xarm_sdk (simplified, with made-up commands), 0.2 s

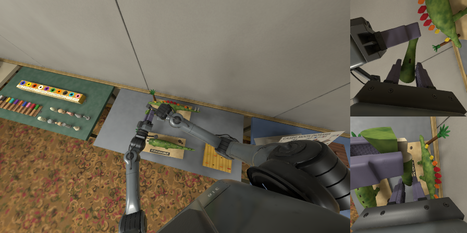R 510 -125 252, 35 -4 -94, 64 -72 27, 22. L 541 -64 299, 66 -75 -3, 48 45 -75, 39. Base. Camera 206 -31 996, 30 -20 -93, -56 -83 0
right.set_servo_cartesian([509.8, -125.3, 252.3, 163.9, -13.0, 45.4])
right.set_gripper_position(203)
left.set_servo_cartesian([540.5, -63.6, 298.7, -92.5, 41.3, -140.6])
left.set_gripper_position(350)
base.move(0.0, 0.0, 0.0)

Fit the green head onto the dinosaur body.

right.set_servo_cartesian([509.8, -125.4, 252.4, 163.9, -13.0, 45.4])
right.set_gripper_position(347)
left.set_servo_cartesian([540.6, -63.5, 298.3, -92.5, 41.2, -140.6])
left.set_gripper_position(252)
base.move(-0.1, 0.0, 0.0)
